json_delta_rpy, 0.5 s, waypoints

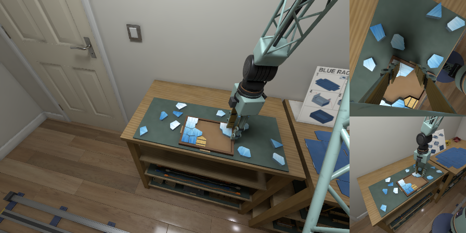R 597 71 57, 0 0 -100, -95 -30 0, 59. Camera 57 230 674, 66 17 -73, 25 -97 0

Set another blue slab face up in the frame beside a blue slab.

{"arm": {"position": {"x": 0.3, "y": -0.9, "z": 15.4}, "rotation": {"roll": -0.1, "pitch": -0.1, "yaw": -0.5}, "grip": 0.29}}
